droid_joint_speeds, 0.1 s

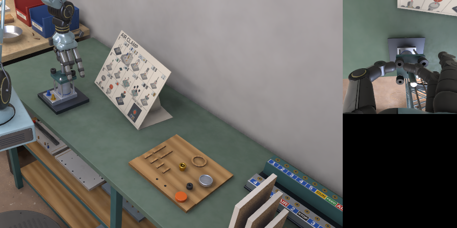R joints -57 21 -21 126 15 34 110, 451 348 163, 0 0 -100, 10 -99 0, 16, tips 0 -21 158, 30 104 171, 0 18 160, -30 104 172. Torso joints 567. Camera -99 -1224 1187, 48 63 -61, 84 -54 10

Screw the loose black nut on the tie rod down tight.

[-0.13, 0.02, -0.15, 0.00, 0.10, 0.01, 0.51, 0.99, 0.000, 0.000, 0.000, 0.000, 0.000, 0.000, 0.000, 0.000, 0.000, 0.000, 0.000, 0.000, 0.000]
